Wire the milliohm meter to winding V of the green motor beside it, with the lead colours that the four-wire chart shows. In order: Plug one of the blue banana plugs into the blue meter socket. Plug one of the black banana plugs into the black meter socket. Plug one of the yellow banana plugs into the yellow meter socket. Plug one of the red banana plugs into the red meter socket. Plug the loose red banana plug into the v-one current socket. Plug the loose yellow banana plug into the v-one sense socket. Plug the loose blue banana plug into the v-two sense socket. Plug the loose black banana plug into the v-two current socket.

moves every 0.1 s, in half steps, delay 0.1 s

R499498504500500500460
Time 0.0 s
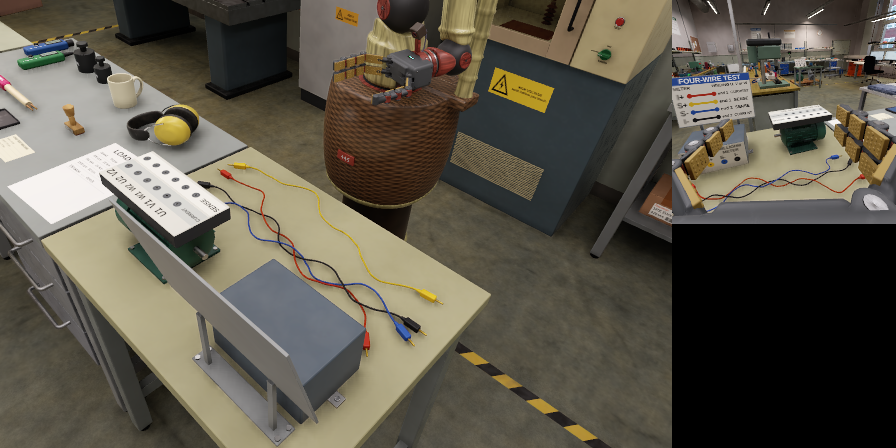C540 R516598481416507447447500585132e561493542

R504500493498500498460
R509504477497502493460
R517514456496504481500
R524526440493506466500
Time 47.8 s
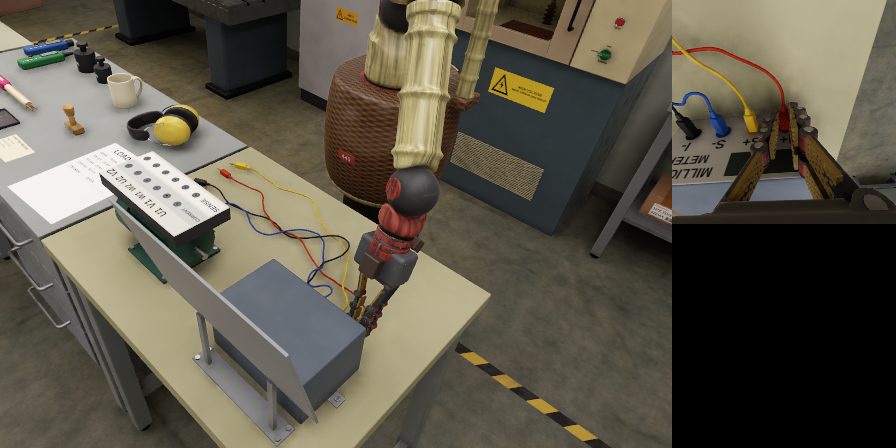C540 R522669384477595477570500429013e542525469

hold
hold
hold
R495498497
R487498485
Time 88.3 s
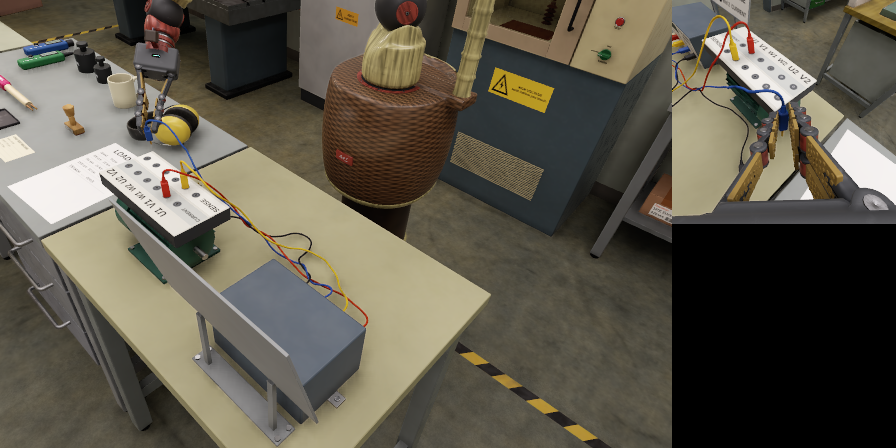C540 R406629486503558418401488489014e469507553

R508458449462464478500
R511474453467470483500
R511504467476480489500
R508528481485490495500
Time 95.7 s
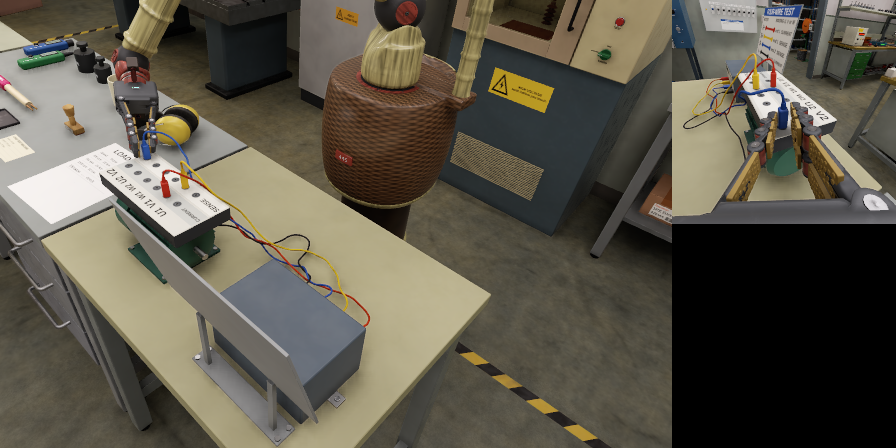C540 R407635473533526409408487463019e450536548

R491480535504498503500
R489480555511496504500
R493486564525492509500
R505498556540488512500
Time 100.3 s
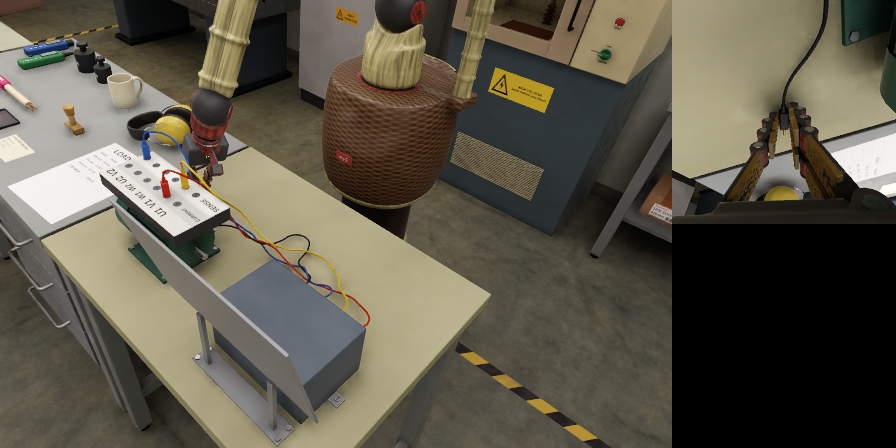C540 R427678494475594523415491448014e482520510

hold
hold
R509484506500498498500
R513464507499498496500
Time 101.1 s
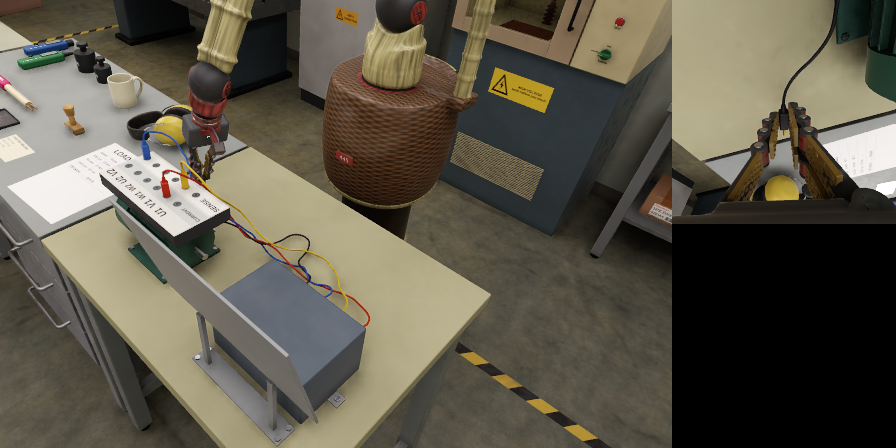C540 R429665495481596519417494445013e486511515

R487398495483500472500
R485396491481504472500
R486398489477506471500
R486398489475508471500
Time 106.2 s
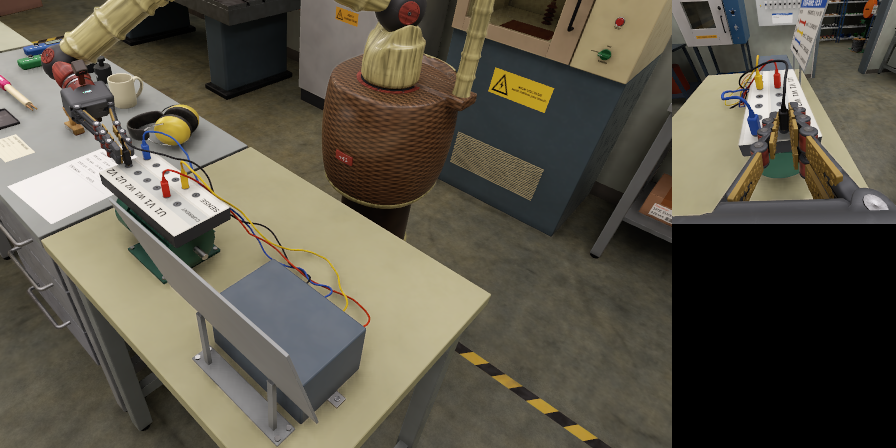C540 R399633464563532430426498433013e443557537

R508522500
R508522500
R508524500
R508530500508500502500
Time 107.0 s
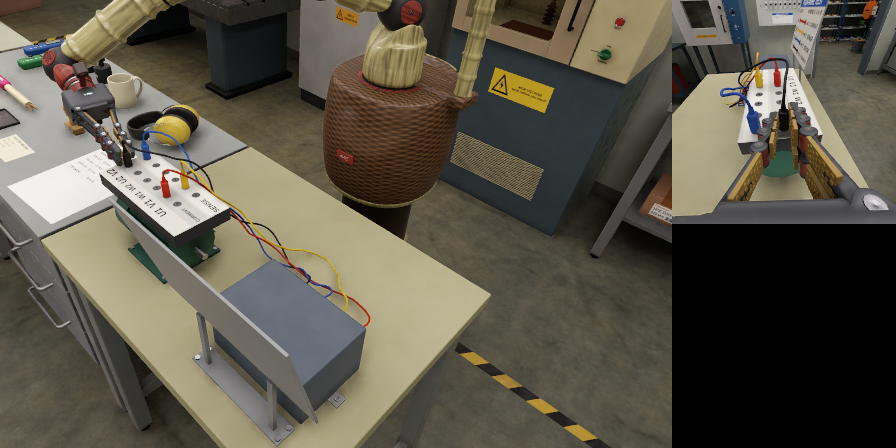C540 R399634464563532429426497433013e442560536

hold
hold
hold
hold
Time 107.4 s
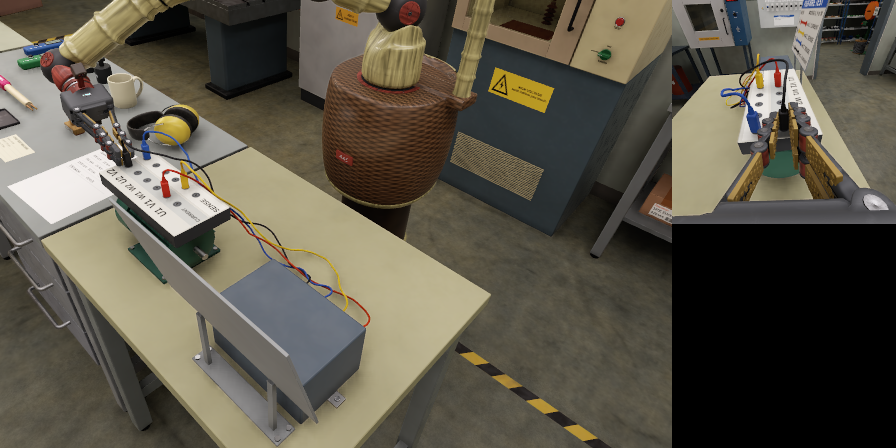C540 R398634464564531430427499432013e442561536

hold
R502496498
R502492498
hold
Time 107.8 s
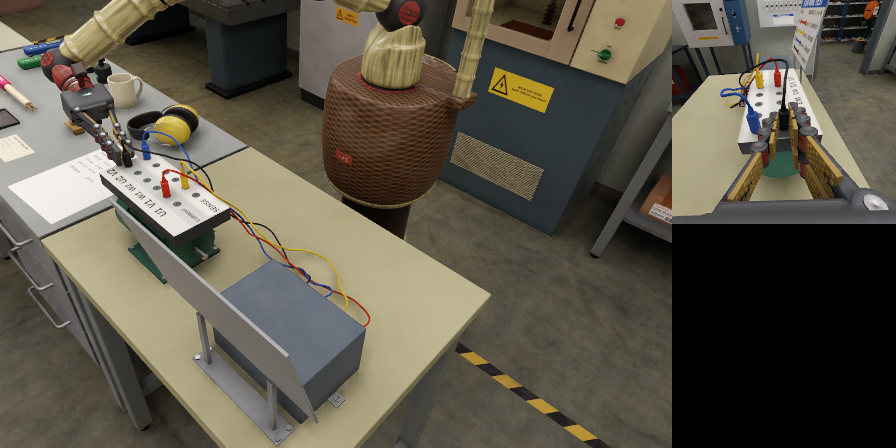C540 R399634464564532430426499432013e443560536

hold
R502498498
R502504498
R502506498
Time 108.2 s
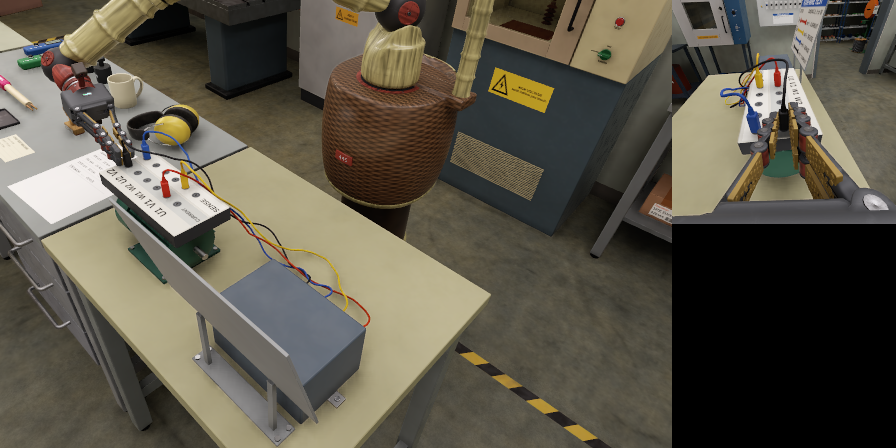C540 R399634464564532430426498432013e443559536

R502506498500502502510
R502506498502502502506
hold
hold
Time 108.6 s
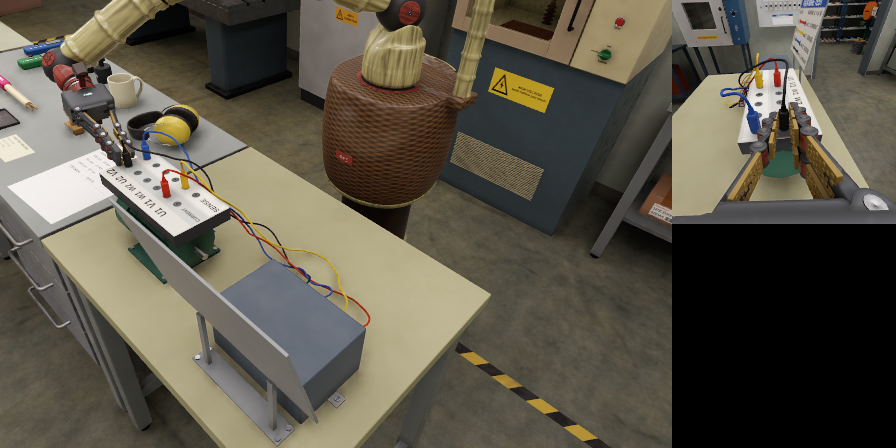C540 R398634464563532429426498433016e443560536

R502502500502500500509
R498494508
R491484516
R477472532502500502500
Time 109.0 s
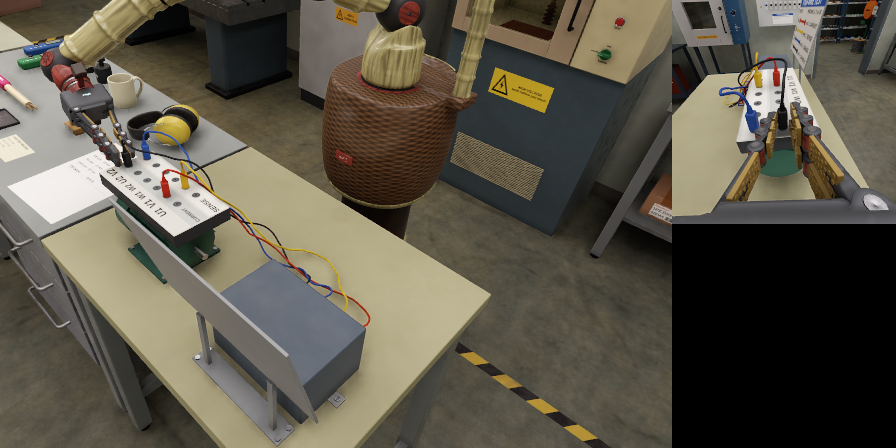C540 R398634464563532430426498433019e443560536

R471464545501500504540
R471452553505500507539
R475444554510500510500
R479434555514500513500
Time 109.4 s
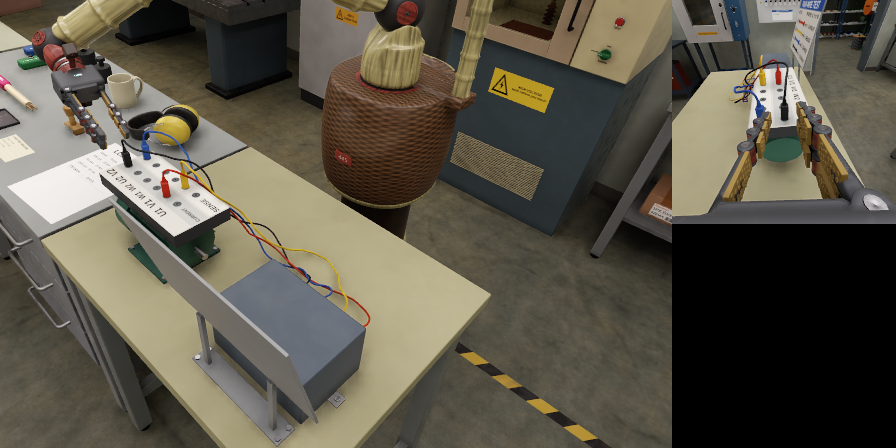C540 R391627474562536430426497433040e442558541

R484434552516500513500
R488446540512500511500
R493466527509500508500
R500486512
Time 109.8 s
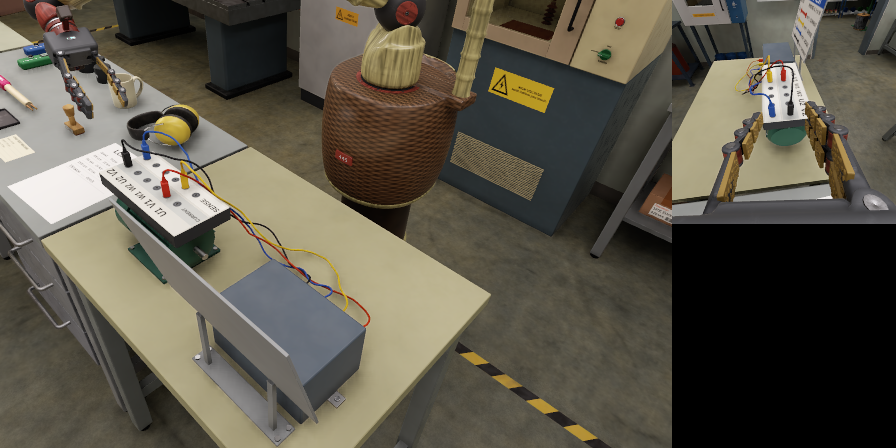C540 R387616483558547434426498433060e444546546

R502492502
hold
hold
hold
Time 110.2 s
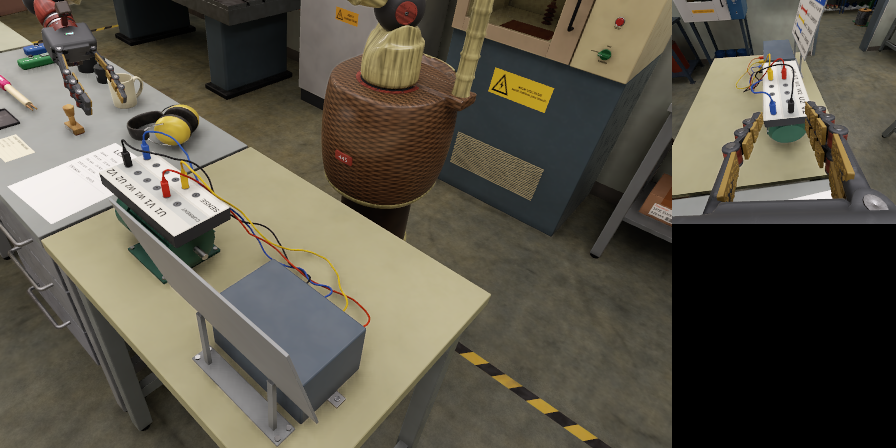C540 R386615484558548435426498433060e444544547

hold
R506496501
R506496501
hold
hold
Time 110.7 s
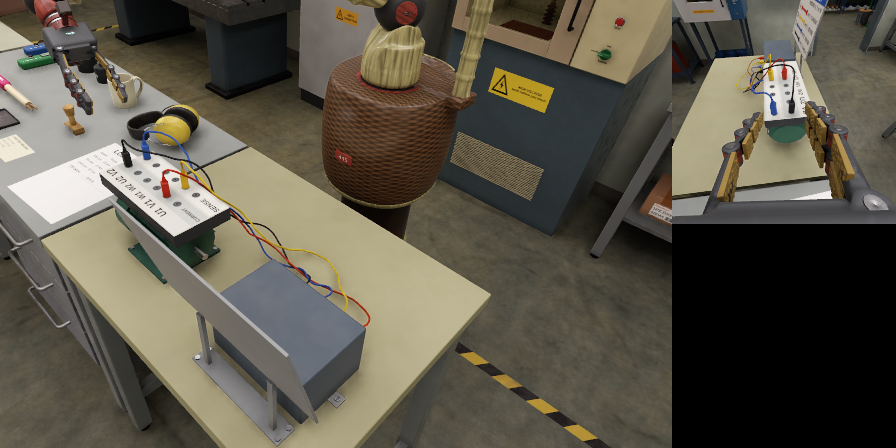C540 R387615484558548435426498433060e444544547

hold
hold
hold
hold
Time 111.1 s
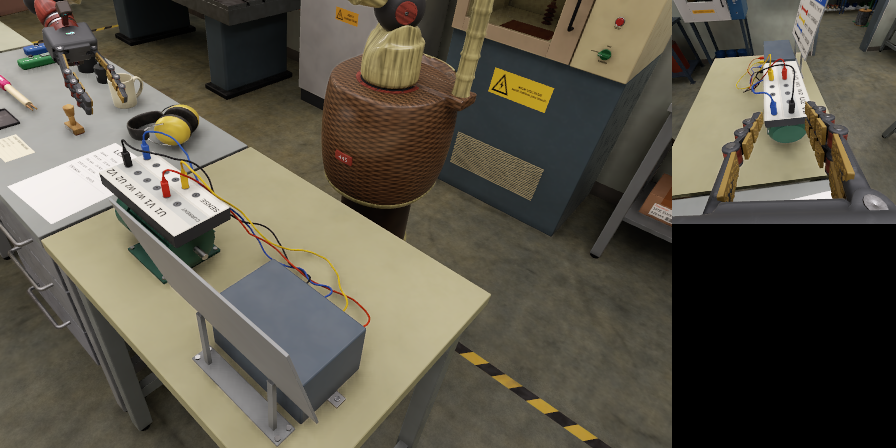C540 R387615484558548435426498433060e444544547

hold
hold
hold
hold
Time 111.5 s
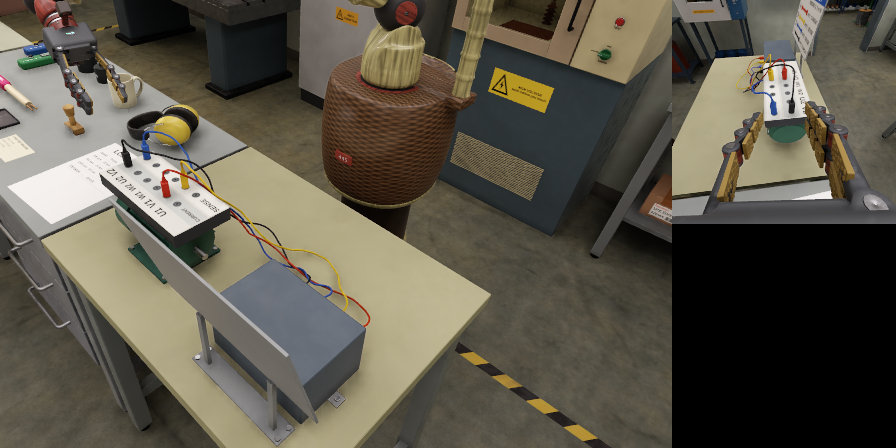C540 R387615484558548435426498433060e444544547

done
